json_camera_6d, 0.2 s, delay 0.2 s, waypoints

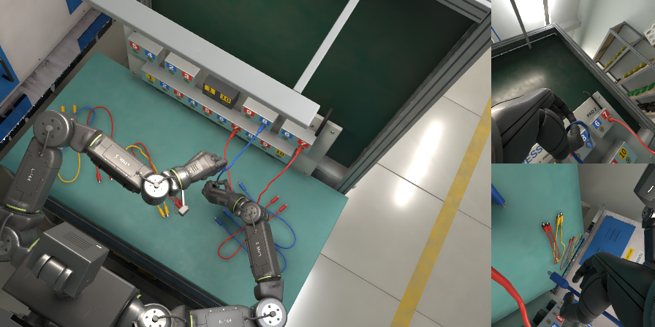R -98 57 1650, -18 -70 69, -98 21 -5, 9, tips 14 24 91, 15 55 92, 5 37 62, -9 34 56, -18 33 50. L -64 9 1416, 54 -6 84, -66 59 47, 0, tips 15 -30 90, 16 -44 92, 5 -38 52, -8 -36 47, -18 -35 43. Base. Camera 1710, 13 -37 -92
{"right": {"position": [-0.098, 0.057, 1.650], "rotation": [0.106, 0.679, 0.727, -0.977, 0.207, -0.050], "gripper": 0.009, "thumb": [0.014, 0.024, 0.091], "index": [0.015, 0.055, 0.092], "middle": [0.005, 0.037, 0.062], "ring": [-0.009, 0.034, 0.056], "little": [-0.018, 0.033, 0.050]}, "left": {"position": [-0.064, 0.009, 1.416], "rotation": [0.527, 0.802, -0.282, -0.656, 0.594, 0.465], "gripper": 0.000, "thumb": [0.015, -0.030, 0.090], "index": [0.016, -0.044, 0.092], "middle": [0.005, -0.038, 0.052], "ring": [-0.008, -0.036, 0.047], "little": [-0.018, -0.035, 0.043]}, "base": [0.000, 0.000, 0.000]}

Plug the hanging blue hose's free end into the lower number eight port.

{"right": {"position": [-0.098, 0.057, 1.650], "rotation": [0.106, 0.678, 0.727, -0.977, 0.207, -0.050], "gripper": 0.003, "thumb": [0.015, 0.027, 0.091], "index": [0.015, 0.047, 0.092], "middle": [0.005, 0.037, 0.062], "ring": [-0.008, 0.034, 0.057], "little": [-0.018, 0.033, 0.050]}, "left": {"position": [-0.064, 0.010, 1.415], "rotation": [0.525, 0.802, -0.284, -0.658, 0.594, 0.462], "gripper": 0.000, "thumb": [0.016, -0.046, 0.081], "index": [0.019, -0.029, 0.081], "middle": [0.005, -0.038, 0.052], "ring": [-0.008, -0.034, 0.048], "little": [-0.018, -0.034, 0.043]}, "base": [0.000, 0.000, 0.000]}
